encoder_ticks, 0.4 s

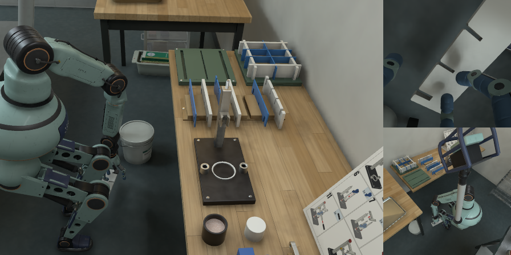R joints -33 112 65 -128 6 -11, 154 212 127, -7 -1 -100, -99 15 7, 61, tips 0 -71 148, 19 11 147, -19 11 147. Torso joints 110. Base. Camera 306 -1115 1556, 14 76 -64, 99 -12 7
1667,3323,2788,596,2118,1928,61,0,-71,148,19,11,147,-19,11,147,110,0,0,2048

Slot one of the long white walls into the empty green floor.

1640,3321,2796,567,2129,2008,64,0,-78,147,18,11,147,-18,10,146,110,0,0,2048
